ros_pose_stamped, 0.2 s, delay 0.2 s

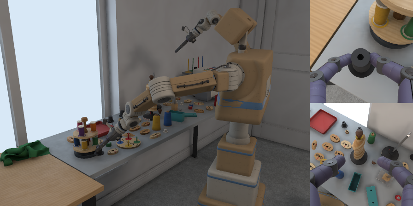R 489 -315 487, 68 19 -71, 26 -96 0, 47, tips 0 -32 146, 0 32 147. L 594 442 86, 69 16 -70, 23 -97 0, 21, tips 0 18 145, 0 -19 146. Base. Camera -214 1492 721, 41 -86 -30, -90 -43 0
right_pose: {position: {x: 0.4895, y: -0.3147, z: 0.4874}, orientation: {x: -0.916, y: -0.123, z: -0.379, w: 0.050}}
right_gripper: {position: 0.0473}
right_thumb: {thumb_x: 0.0000, thumb_y: -0.0322, thumb_z: 0.1462}
right_index: {index_x: 0.0000, index_y: 0.0318, index_z: 0.1468}
left_pose: {position: {x: 0.5941, y: 0.4421, z: 0.0861}, orientation: {x: -0.917, y: -0.108, z: -0.382, w: 0.045}}
left_gripper: {position: 0.0208}
left_thumb: {thumb_x: 0.0000, thumb_y: 0.0181, thumb_z: 0.1448}
left_index: {index_x: 0.0000, index_y: -0.0193, index_z: 0.1459}
base: {forward: 0.0000, left: 0.0000, turn_left: 0.000}

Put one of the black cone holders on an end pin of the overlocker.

right_pose: {position: {x: 0.4896, y: -0.3147, z: 0.4873}, orientation: {x: -0.916, y: -0.123, z: -0.379, w: 0.051}}
right_gripper: {position: 0.0479}
right_thumb: {thumb_x: 0.0000, thumb_y: -0.0324, thumb_z: 0.1462}
right_index: {index_x: 0.0000, index_y: 0.0323, index_z: 0.1468}
left_pose: {position: {x: 0.5683, y: 0.4035, z: 0.1752}, orientation: {x: -0.921, y: -0.079, z: -0.381, w: 0.031}}
left_gripper: {position: 0.0061}
left_thumb: {thumb_x: 0.0000, thumb_y: -0.0057, thumb_z: 0.1339}
left_index: {index_x: 0.0000, index_y: 0.0170, index_z: 0.1254}
base: {forward: -0.0001, left: 0.0001, turn_left: 0.000}
